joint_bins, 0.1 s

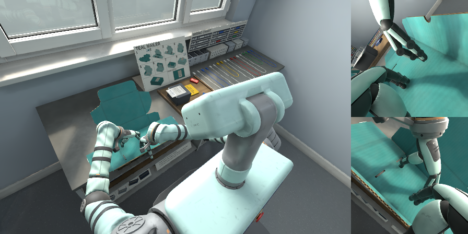R joints 49 19 -50 113 75 -136 124, 412 -1 772, -27 6 -96, 96 -3 -28, 81, tips 13 -10 103, 18 88 105, 3 89 105. L joints 49 17 -27 79 89 -93 -30, 524 23 734, 7 -3 -100, 5 100 -2, 81, tips 12 7 103, 18 -89 104, 5 -87 106. Torso joints 181. Base. Camera 58 243 1537, 44 -50 -75, -63 -76 14

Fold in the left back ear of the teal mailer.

129 128 130 124 130 130 125 255 128 128 128 128 128 128 128 128 128 128 128 128 128 128 128 128 253 129 128 128 128 128 128 128 128 128 128 128 128 128
